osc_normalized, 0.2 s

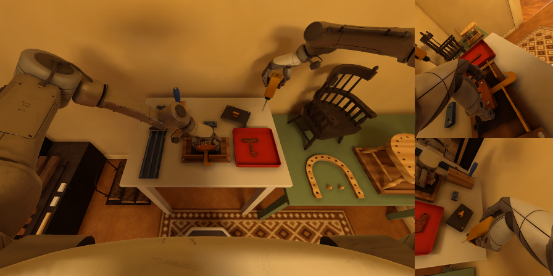R 738 -291 223, 4 -2 -100, 43 90 0, 36, tips 14 23 134, 24 75 135, 7 75 135, -11 75 131. L 526 6 38, 0 -4 -100, 1 100 -4, 85, tips 10 0 134, 26 -101 135, 7 -101 135, -11 -47 60. Base. Head 0 55. Camera 130 -2 681, 57 0 -82, 0 -100 0

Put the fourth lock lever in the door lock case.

[0.000, 0.000, 0.000, 0.000, 0.000, 0.000, 0.60, 0.000, 0.000, 0.000, 0.000, 0.000, 0.000, 0.000, 0.000, 0.000, 0.000, 0.000, 0.000, 0.000, 0.000, 0.018, 0.000, 0.000, 0.000, -0.66, 0.003, 0.016, 0.000, 0.000, -0.009, 0.000, 0.000, -0.009, 0.000, 0.000, 0.000, 0.000, 0.000, 0.000, 0.000, 0.000, 0.000]
